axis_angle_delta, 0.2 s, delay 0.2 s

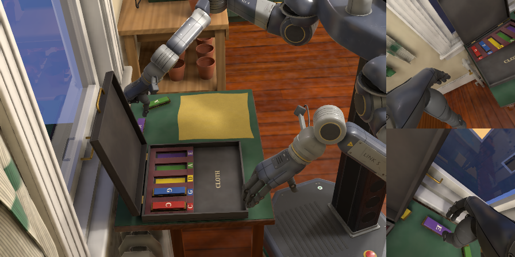R 627 -285 77, 0 0 -100, 93 -37 0, 31, tips 14 24 124, 24 70 125, 6 70 126, -10 41 66, -22 39 59. L 421 294 205, 0 0 -100, -98 18 0, 96, tips 15 12 123, 21 -106 124, 4 -106 125, -13 -107 122, -28 -104 102. Base. Camera 796 981 1092, -21 -73 -66, -94 32 -6

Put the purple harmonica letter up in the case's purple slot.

right position: 0.0 0.1 -0.6; gripper: 3.2; thumb: 0.1 -0.2 0.0; index: 0.0 0.2 0.0; middle: 0.0 0.2 0.0; ring: 0.0 0.0 0.0; little: 0.1 0.0 0.0
left position: 0.0 0.0 0.0
base: 0.0 0.0 0.0
